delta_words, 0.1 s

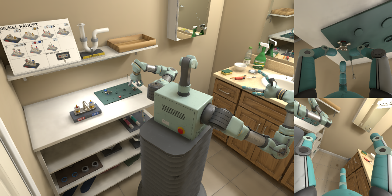R 629 568 1034, -52 9 85, 85 4 52, 142, tips 0 -82 147, 71 41 147, -71 41 147. L -113 797 1467, -14 92 37, -75 15 -65, 35, tips 0 25 132, 22 -13 132, -22 -13 132. Base. Camera 861, -1 54 84, 100 1 0

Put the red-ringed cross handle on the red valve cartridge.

R right 0 L left 1 down 3 away 2 tipnear 2 cw 1 tipright 1 open 1t500500500i500500500m500500500 B500500500
